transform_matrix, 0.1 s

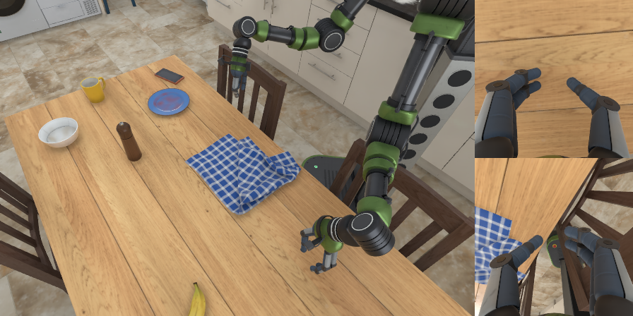R 597 31 893, 0 0 -100, -16 -99 0, 33, tips 0 -26 145, 12 25 146, -12 25 146. L 306 661 824, 21 17 -96, 58 -81 -2, 40, tips 0 29 146, 12 -28 146, -12 -28 147. Camera 468 1002 1640, 9 -63 -77, -99 -14 0
right matrix: 0.987 -0.158 0.002 0.597 -0.158 -0.987 -0.003 0.031 0.002 0.002 -1.000 0.893; gripper: 0.033; thumb: 0.000 -0.026 0.145; index: 0.012 0.025 0.146; middle: -0.012 0.025 0.146
left matrix: 0.786 0.582 0.211 0.306 0.556 -0.813 0.173 0.661 0.272 -0.018 -0.962 0.824; gripper: 0.040; thumb: 0.000 0.029 0.146; index: 0.012 -0.028 0.146; middle: -0.012 -0.028 0.147

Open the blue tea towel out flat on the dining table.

right matrix: 0.987 -0.158 0.002 0.597 -0.158 -0.987 -0.002 0.030 0.002 0.002 -1.000 0.893; gripper: 0.034
left matrix: 0.770 0.601 0.213 0.335 0.577 -0.799 0.168 0.613 0.271 -0.006 -0.963 0.838; thumb: 0.000 0.030 0.145; index: 0.012 -0.029 0.147
